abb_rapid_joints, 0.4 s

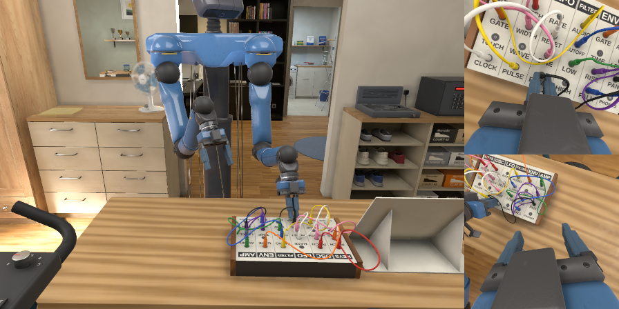R joints -29 24 120 0 -111 0, 530 39 1061, 47 27 -84, 50 -87 0, 80. L joints 11 8 106 2 -82 -4, 581 309 885, 53 7 -85, 13 -99 0, 10. Torso joints 667. Base. Camera 1525 82 1469, -94 0 -35, 0 100 1
T_ROB_R: MoveAbsJ [-29.3,23.7,119.8,0.4,-110.6,-0.3], vmax, fine, tool0;
T_ROB_R: g_MoveTo 79.9;
T_ROB_L: MoveAbsJ [11.4,8.1,105.8,2.0,-82.0,-3.7], vmax, fine, tool0;
T_ROB_L: g_MoveTo 10.4;
Set_torso [667.4];
Set_base [0.0,0.0,0.0];

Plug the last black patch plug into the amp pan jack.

T_ROB_R: MoveAbsJ [-29.2,24.1,119.1,0.5,-110.5,-0.3], vmax, fine, tool0;
T_ROB_L: MoveAbsJ [11.5,8.2,103.0,2.2,-81.5,-3.8], vmax, fine, tool0;
T_ROB_L: g_MoveTo 0.0;
Set_torso [666.2];
